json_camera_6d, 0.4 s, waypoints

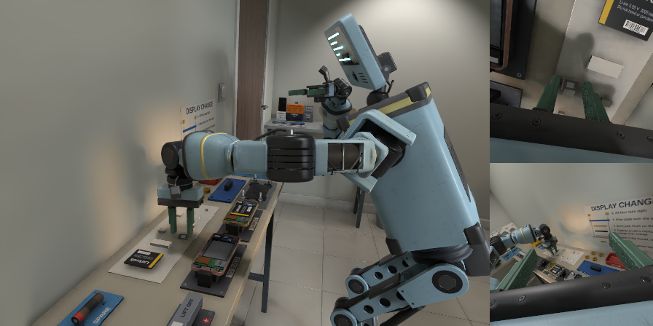R 216 -274 1189, -89 18 -43, -46 -17 87, 110. L -171 180 829, -2 98 22, -99 -5 16, 35. Base. Camera 459, 4 -95 -30
{"right": {"position": [0.216, -0.274, 1.189], "rotation": [-0.078, -0.969, -0.235, -0.457, -0.175, 0.872], "gripper": 0.110}, "left": {"position": [-0.171, 0.180, 0.829], "rotation": [-0.166, 0.211, -0.963, -0.986, -0.054, 0.158], "gripper": 0.035}, "base": [0.000, 0.000, 0.000]}

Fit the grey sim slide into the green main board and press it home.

{"right": {"position": [0.216, -0.274, 1.189], "rotation": [-0.078, -0.969, -0.235, -0.457, -0.174, 0.872], "gripper": 0.110}, "left": {"position": [-0.172, 0.197, 0.835], "rotation": [-0.159, 0.212, -0.964, -0.987, -0.053, 0.151], "gripper": 0.035}, "base": [0.000, 0.000, 0.000]}
